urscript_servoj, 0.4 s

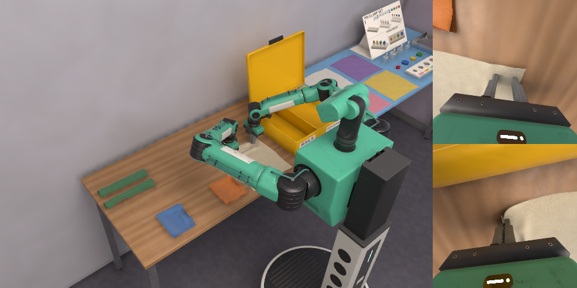R joints 85 24 -105 79 88 -72 -33, 658 -112 14, 0 0 -100, -100 1 0, 3. L joints 91 18 -115 80 95 -65 -30, 649 68 14, 2 -1 -100, 100 -1 2, 32. Torso joints 617. Base. Camera -554 1061 1519, 59 -45 -67, -62 -79 -1
servoj([1.4773, 0.4174, -1.8296, 1.3843, 1.5344, -1.2591, -0.5809]) # right
rq_move(249) # right
servoj([1.5919, 0.3055, -2.0158, 1.3895, 1.6565, -1.1262, -0.5185]) # left
rq_move(181) # left
set_torso([0.617])
set_base([0.000, 0.000, 0.0000])

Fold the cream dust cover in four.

servoj([1.4739, 0.4160, -1.8319, 1.3815, 1.5343, -1.2589, -0.5822]) # right
rq_move(242) # right
servoj([1.5896, 0.2990, -2.0059, 1.3562, 1.6582, -1.1306, -0.5355]) # left
